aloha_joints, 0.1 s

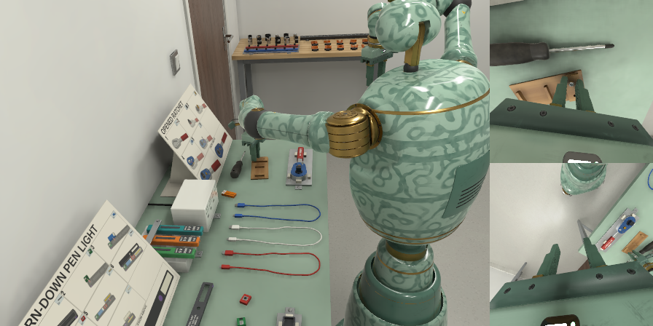R joints 145 49 -107 131 -86 104 -137, 310 -183 320, 0 0 -100, 0 100 0, 46. L joints 86 13 -97 50 115 -91 -90, 603 133 25, 0 0 -100, 41 -91 0, 17. Torso joints 344. Base. Camera -564 984 875, 71 -48 -52, -60 -80 -8
[1.502, 0.226, -1.700, 0.879, 2.007, -1.581, -1.579, 0.15, 2.537, 0.847, -1.871, 2.282, -1.494, 1.819, -2.384, 0.42, 0.344, 0.000, 0.000, 0.000]

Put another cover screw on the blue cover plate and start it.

[1.502, 0.227, -1.701, 0.882, 2.007, -1.582, -1.577, 0.15, 2.537, 0.847, -1.871, 2.281, -1.494, 1.820, -2.385, 0.42, 0.344, 0.000, 0.000, 0.000]
